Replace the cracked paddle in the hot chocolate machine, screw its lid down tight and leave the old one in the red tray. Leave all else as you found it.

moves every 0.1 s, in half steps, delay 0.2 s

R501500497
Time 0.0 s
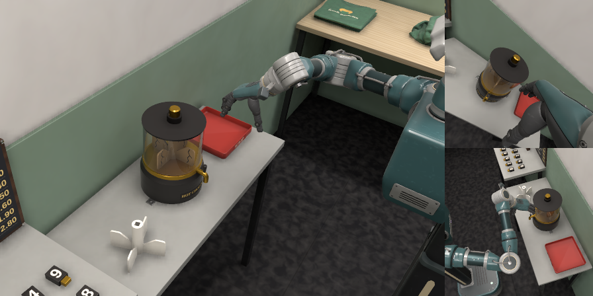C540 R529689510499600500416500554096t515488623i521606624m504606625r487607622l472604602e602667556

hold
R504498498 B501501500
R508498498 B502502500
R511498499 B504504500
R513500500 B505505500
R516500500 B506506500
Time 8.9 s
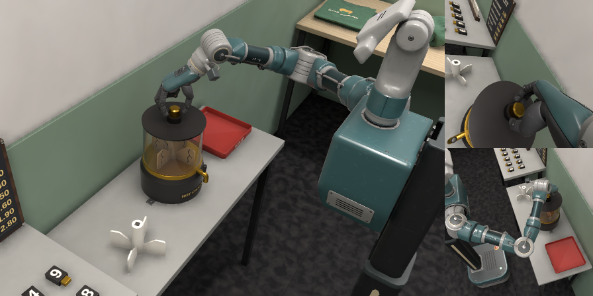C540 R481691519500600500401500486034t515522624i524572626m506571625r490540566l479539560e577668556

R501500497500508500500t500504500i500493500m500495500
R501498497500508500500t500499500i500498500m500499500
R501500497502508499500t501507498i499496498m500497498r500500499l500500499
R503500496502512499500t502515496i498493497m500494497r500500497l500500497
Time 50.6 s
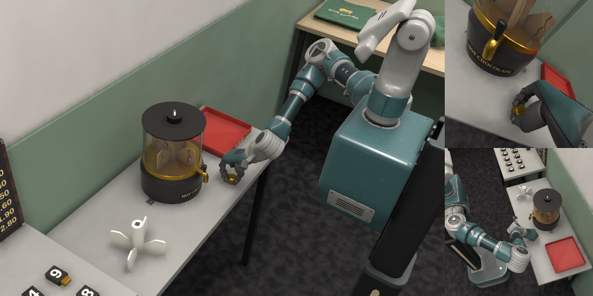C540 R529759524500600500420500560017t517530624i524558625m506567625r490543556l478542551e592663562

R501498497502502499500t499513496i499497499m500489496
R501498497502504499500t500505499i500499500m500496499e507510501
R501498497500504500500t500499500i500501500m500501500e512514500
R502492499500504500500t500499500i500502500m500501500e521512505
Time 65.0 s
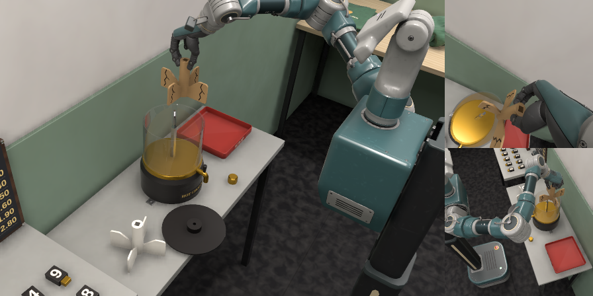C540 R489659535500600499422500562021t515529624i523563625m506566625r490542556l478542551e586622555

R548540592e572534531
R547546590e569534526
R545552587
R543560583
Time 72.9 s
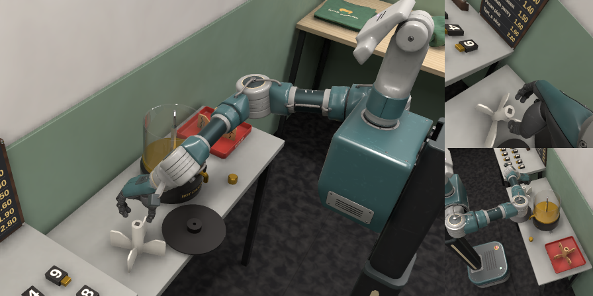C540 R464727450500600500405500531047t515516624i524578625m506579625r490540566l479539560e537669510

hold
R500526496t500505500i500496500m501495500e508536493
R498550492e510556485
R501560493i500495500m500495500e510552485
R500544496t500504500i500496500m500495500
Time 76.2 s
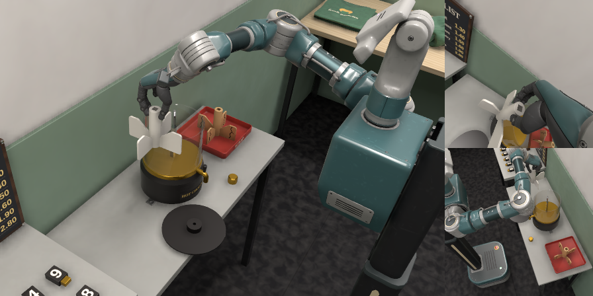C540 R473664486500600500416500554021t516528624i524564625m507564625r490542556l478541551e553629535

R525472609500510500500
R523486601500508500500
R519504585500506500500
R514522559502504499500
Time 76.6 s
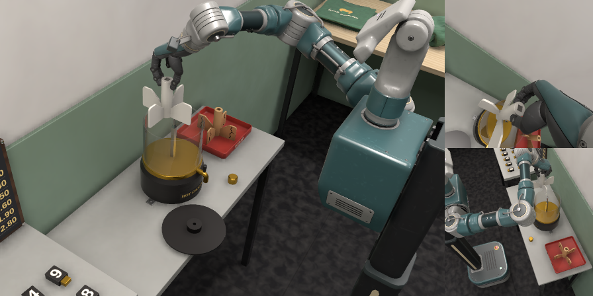C540 R478657509500600500420500559021t516528624i524564625m507564625r490542556l478541551e564629545

R508532527
R503528505
R501514497
hold
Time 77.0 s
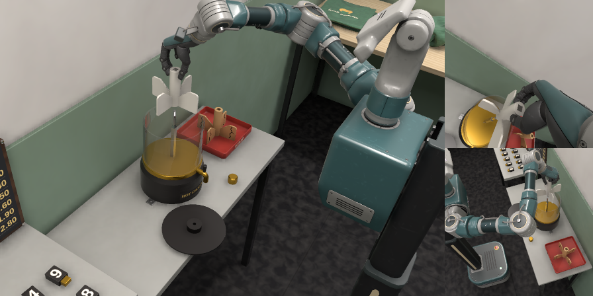C540 R481662520500600500421500561021t516528624i524564625m507564625r490542556l478541551e569632550

hold
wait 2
R502498495
R501498493
hold
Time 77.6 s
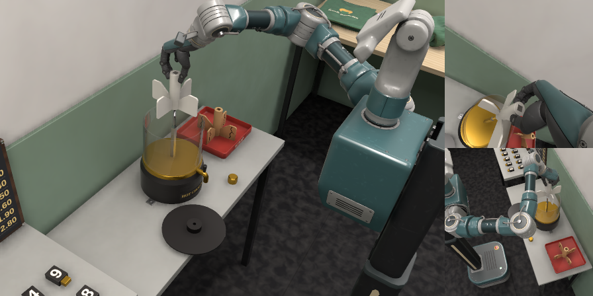C540 R481663520500600500421500561021t516528624i524564625m507564625r490542556l478541551e569632550

hold
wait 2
R501500497500498500500
R502502499500496500500
R502506499500496500500
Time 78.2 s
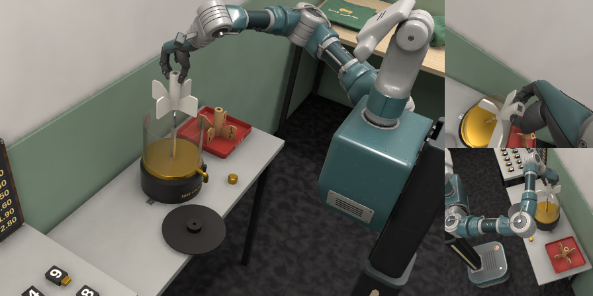C540 R480663519500600500421500561021t516528624i524564625m507564625r490542556l478541551e569632550

R501508497
R501508497
R500508496t501526490r500501500
R503508496
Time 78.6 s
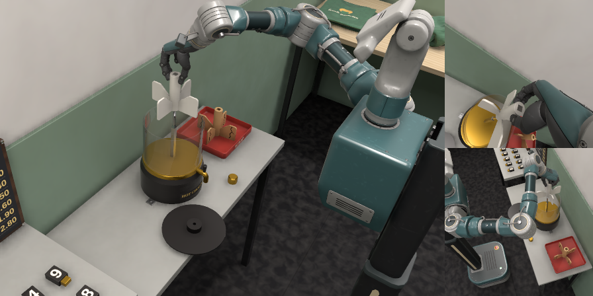C540 R480665520500600500420500560021t516528624i524564625m507564625r490542556l478541551e569633550

R503510496
R501508497
R501508497
R501504497
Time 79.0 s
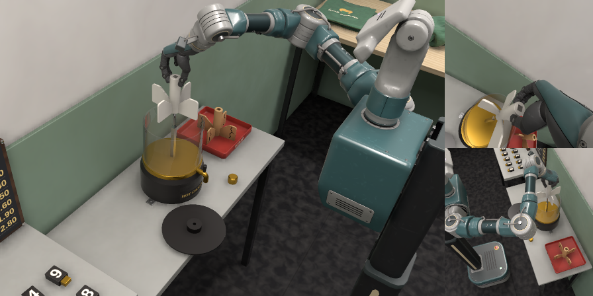C540 R481667519500600500420500559021t516528624i524564625m507564625r490543556l478541551e569634551

hold
hold
R503524496
R502550495
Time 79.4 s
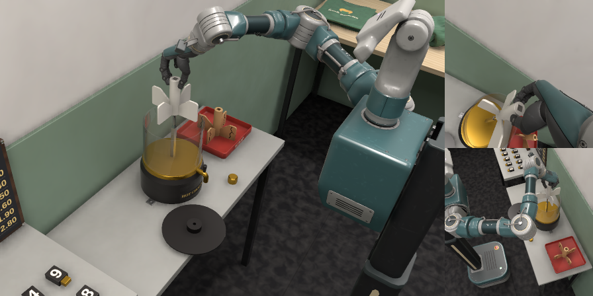C540 R481668520500600500420500559021t516528624i524564625m507564625r490543556l478541551e569635551

R502574495
R500580496
R503584496
R502584495
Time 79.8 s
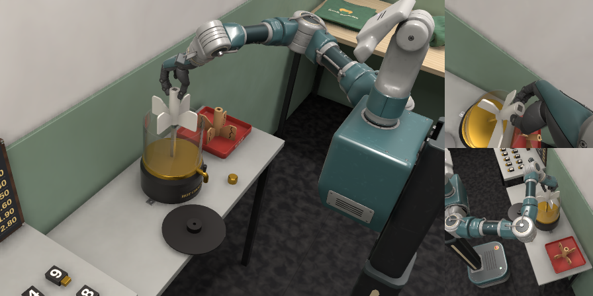C540 R480681519500600500420500560021t516528624i524564625m507564625r490543556l478541551e570641552

R503584496
R503584496
R503576496
R503564496
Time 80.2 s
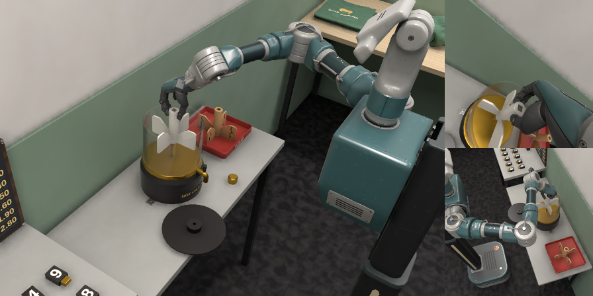C540 R481698519500600500420500559021t515528624i524564625m507564625r490543556l478541551e570649553

R500546496
R501528497
R501512497
R501502497
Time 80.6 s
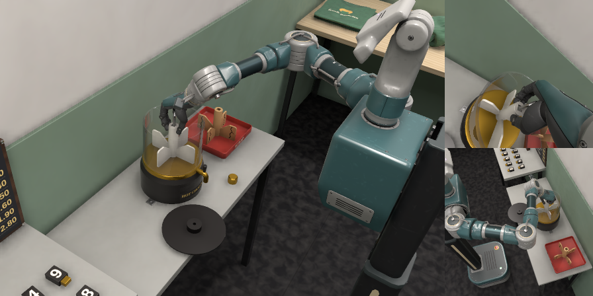C540 R481708519500600500420500559021t515528624i524564625m507564625r490543556l478541551e570654553

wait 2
R501500497
R501502497
R501504497
R501506497
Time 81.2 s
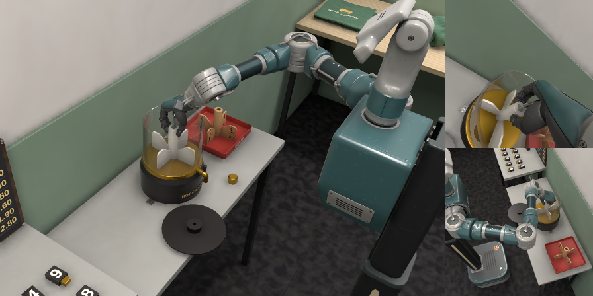C540 R481709519500600500420500559021t515528624i524564625m507564625r490543556l478541551e570655553

R501498497
hold
hold
hold
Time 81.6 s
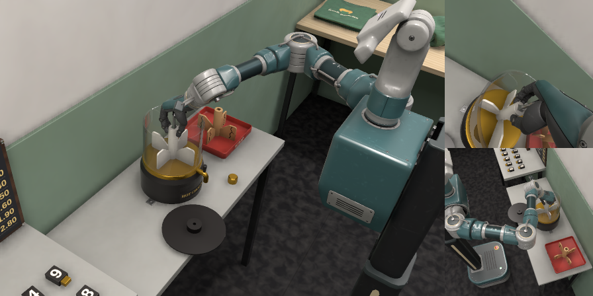C540 R481709519500600501420500559021t515528624i524564625m507564625r490543556l478541551e570655553

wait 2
R501498497500502500500t500523493i498488496m499488495
R501498497500504500500t500511497i499495498m500494498
R501498497500504500500t501500500i500501500m501500500
R501492497500504500500t501499500m500501500
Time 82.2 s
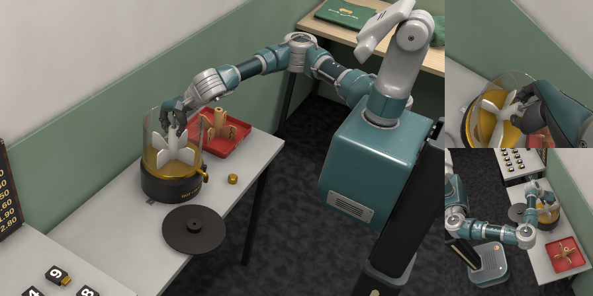C540 R481709519500600500420500560022t515527624i524564625m506564625r490543556l478541551e569655553

R501468497t500499500i500502500m500502500
R500438496t500499500i500502500m500502500
R501408497t500497500i500504500m500504500
R503398496t500492500i500509500m500510500r500498503l500499504
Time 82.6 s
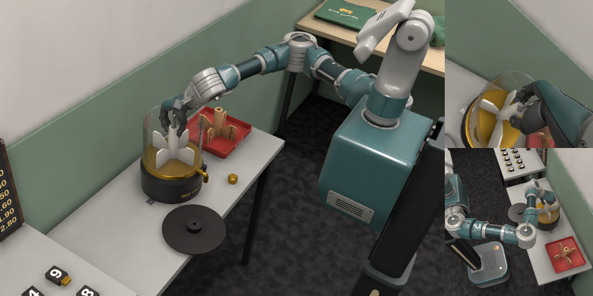C540 R480705519500600500421500562027t516525624i524566625m507566625r490543556l478541551e569652553

R502404492t499487500i500514500m500514500r500499503l500499503
R507424480t499487500i500514500m500514500r500498507l501498506
R519454455r500500504l501500503
R532478430t500496500r500500504l500500503
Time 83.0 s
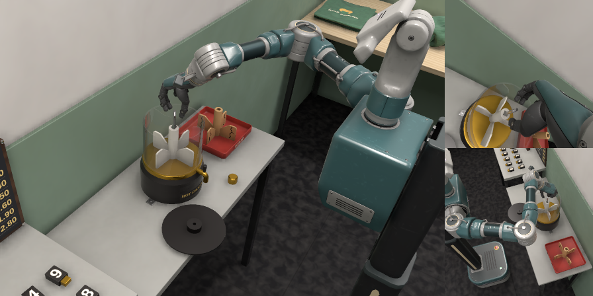C540 R481687519500600500421500562048t515515624i524578625m507578626r490542559l478540554e569643552

R543500408r500500502l500500502
R547514399r500500502
R549528398
R547538402500498500500r500499501l501500501
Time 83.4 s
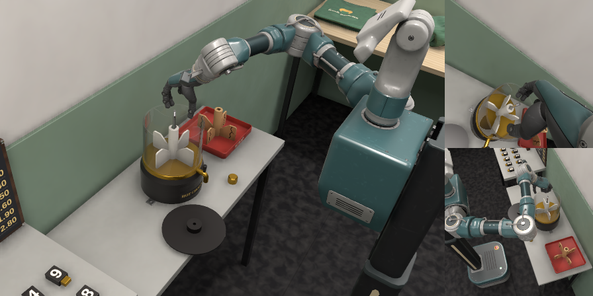C540 R487683504500600500421500562060t515509624i524584625m507584625r490541564l478540558e564641548

R541552409r500499501
R537566418r500499501l500500501
R532582430
R527594442499498498500r500500501
